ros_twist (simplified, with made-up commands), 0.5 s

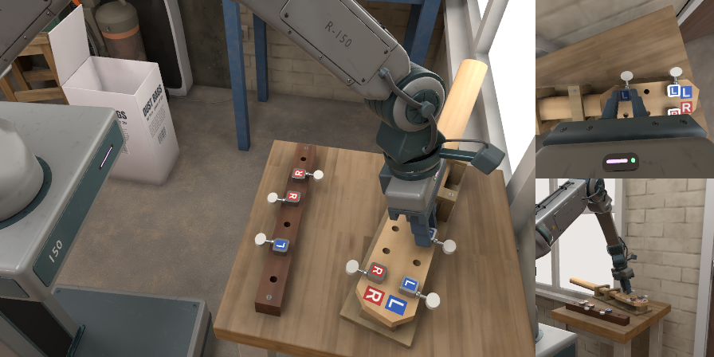R 703 11 76, 31 -12 -94, -35 -94 0, 22. Camera 541 -380 588, -11 67 -73, 99 13 -3

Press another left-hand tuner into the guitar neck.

twist: {linear: {x: -0.001, y: -0.001, z: -0.045}, angular: {x: 0.00, y: 0.00, z: -0.02}}
gripper: {position: 0.000}
